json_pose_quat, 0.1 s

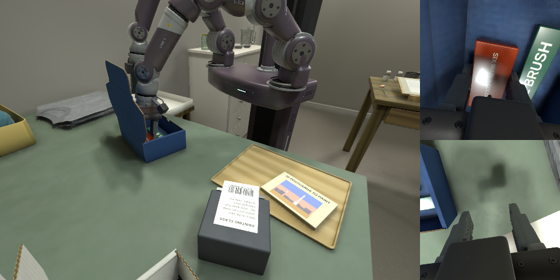R 451 -230 118, 17 0 -99, 9 -100 1, 55. L 505 -24 25, 19 2 -98, -98 -7 -19, 50. Base. Camera 664 596 379, -50 -70 -52, -82 57 2
{"right": {"position": [0.451, -0.230, 0.118], "rotation": [0.003, 0.995, 0.044, 0.084], "gripper": 0.055}, "left": {"position": [0.505, -0.024, 0.025], "rotation": [0.071, -0.727, 0.680, -0.063], "gripper": 0.050}, "base": [0.000, 0.000, 0.000]}

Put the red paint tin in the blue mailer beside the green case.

{"left": {"position": [0.506, -0.024, 0.022], "rotation": [0.072, -0.727, 0.680, -0.065], "gripper": 0.065}}
